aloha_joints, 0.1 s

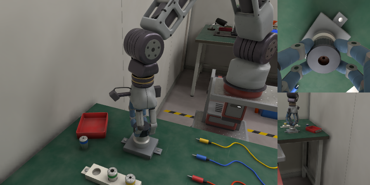R joints 34 35 103 0 43 108, 768 -312 841, 0 0 -100, -79 -62 0, 27, tips 20 -21 145, 18 22 145, -18 24 146, -18 -24 146. Torso joints 336. Base. Camera 1200 -150 1213, -82 -33 -48, -38 93 1
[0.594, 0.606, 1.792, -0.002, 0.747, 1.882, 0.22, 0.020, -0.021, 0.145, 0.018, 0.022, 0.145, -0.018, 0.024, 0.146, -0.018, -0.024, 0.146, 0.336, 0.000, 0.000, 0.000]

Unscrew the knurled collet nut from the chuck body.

[0.597, 0.601, 1.798, 0.008, 0.743, 1.392, 0.10, 0.018, 0.012, 0.127, 0.018, -0.024, 0.117, -0.018, -0.023, 0.116, -0.018, 0.024, 0.117, 0.336, 0.000, 0.000, 0.000]
